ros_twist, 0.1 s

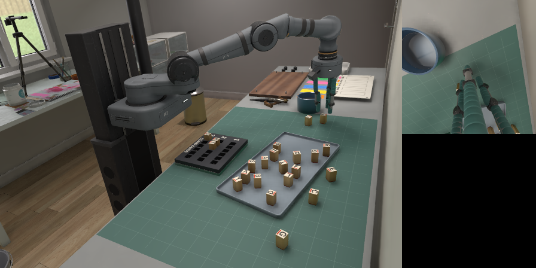R 632 366 63, 2 6 -100, 95 32 4, 37. Base. Camera 791 -808 546, -48 76 -44, 87 48 -11

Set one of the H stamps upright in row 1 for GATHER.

twist: {linear: {x: -0.012, y: 0.013, z: -0.061}, angular: {x: 0.00, y: 0.00, z: 0.00}}
gripper: {position: 0.037}
cmd_vel: {linear: {x: 0.000, y: 0.000}, angular: {z: 0.00}}
